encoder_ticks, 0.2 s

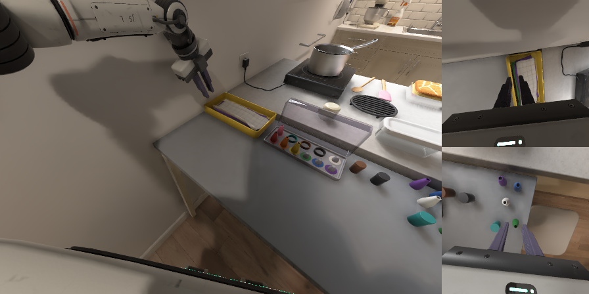R joints 109 96 -100 103 -90 100 -142, 336 -532 66, -1 0 -100, -50 -87 0, 38. L joints 114 25 -117 65 -67 60 -86, 678 159 141, 39 -19 -90, 77 -46 43, 20. Torso joints 338. Base. Head 10 48. Camera 148 14 425, 66 12 -74, 17 -98 0
3291,3135,911,3221,1027,3183,429,38,3344,2335,714,2786,1284,2726,1070,20,338,0,0,2048,2162,2594

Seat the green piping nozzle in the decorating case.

3281,3140,903,3224,1023,3165,428,38,3344,2335,714,2786,1284,2726,1070,20,338,0,0,2048,2162,2594
